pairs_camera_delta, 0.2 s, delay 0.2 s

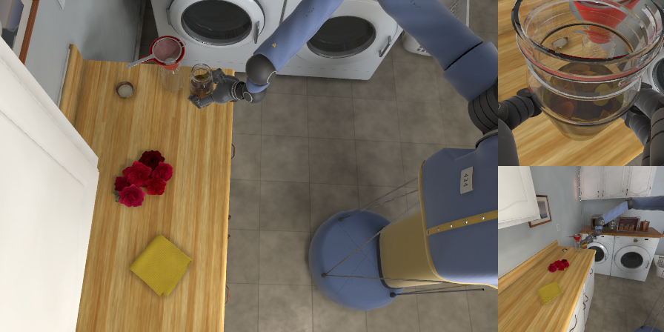R -171 -275 1455, -72 -16 68, 53 -76 38, 76, tips 0 -49 176, 15 47 178, -15 51 178. Camera 1476, 8 -32 -94

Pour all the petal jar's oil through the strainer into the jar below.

position x=-72 y=+17 z=-38 rotation rx=-15.3 ry=-1.1 rz=+2.5 grip=-14 thumb thumb_x=+0 thumb_y=+22 thumb_z=-4 index index_x=+0 index_y=-19 index_z=-3 middle middle_x=+0 middle_y=-19 middle_z=-2
